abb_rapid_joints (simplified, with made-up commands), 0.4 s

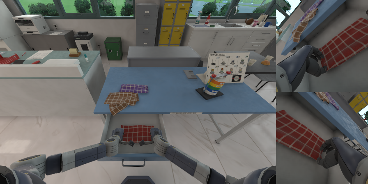R joints 72 28 -126 92 -16 -55 69, 415 -106 718, 6 0 -100, 100 0 6, 30, tips 15 27 123, 21 71 125, 4 73 125, -12 72 122, -28 74 110. L joints 59 42 -129 93 -11 -56 86, 414 121 718, 6 0 -100, -100 0 -6, 30, tips 15 -27 123, 21 -71 125, 4 -73 125, -13 -72 122, -27 -73 109. Torso joints 614. Base. Head 0 44. Camera 115 0 1479, 72 0 -70, 0 -100 0
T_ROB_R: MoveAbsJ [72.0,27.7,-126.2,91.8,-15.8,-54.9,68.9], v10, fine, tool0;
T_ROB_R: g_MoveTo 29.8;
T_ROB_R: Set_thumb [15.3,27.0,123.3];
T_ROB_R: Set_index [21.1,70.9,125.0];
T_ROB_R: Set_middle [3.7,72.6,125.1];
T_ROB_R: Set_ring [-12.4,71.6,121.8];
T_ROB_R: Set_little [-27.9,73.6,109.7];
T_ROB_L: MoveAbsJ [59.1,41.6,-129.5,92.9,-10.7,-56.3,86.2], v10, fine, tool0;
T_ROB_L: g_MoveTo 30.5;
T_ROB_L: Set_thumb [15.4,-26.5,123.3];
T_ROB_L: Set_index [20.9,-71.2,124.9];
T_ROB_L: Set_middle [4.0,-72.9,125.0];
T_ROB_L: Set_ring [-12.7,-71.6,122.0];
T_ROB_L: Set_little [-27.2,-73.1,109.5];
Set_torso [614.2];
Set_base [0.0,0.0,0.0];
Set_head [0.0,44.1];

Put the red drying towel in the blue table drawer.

T_ROB_R: MoveAbsJ [71.8,27.5,-125.9,91.4,-16.7,-54.3,69.2], v10, fine, tool0;
T_ROB_R: g_MoveTo 18.1;
T_ROB_R: Set_thumb [15.1,28.4,124.5];
T_ROB_R: Set_index [21.1,66.0,125.8];
T_ROB_R: Set_middle [3.8,66.4,126.0];
T_ROB_R: Set_ring [-12.4,63.8,121.8];
T_ROB_R: Set_little [-27.9,66.9,109.7];
T_ROB_L: MoveAbsJ [59.0,41.3,-129.4,92.5,-11.5,-56.1,86.5], v10, fine, tool0;
T_ROB_L: g_MoveTo 15.8;
T_ROB_L: Set_thumb [15.1,-30.1,124.0];
T_ROB_L: Set_index [20.9,-64.6,125.3];
T_ROB_L: Set_middle [4.0,-65.7,125.5];
T_ROB_L: Set_ring [-12.7,-63.9,122.0];
T_ROB_L: Set_little [-27.2,-66.4,109.5];
Set_base [0.2,0.0,0.0];
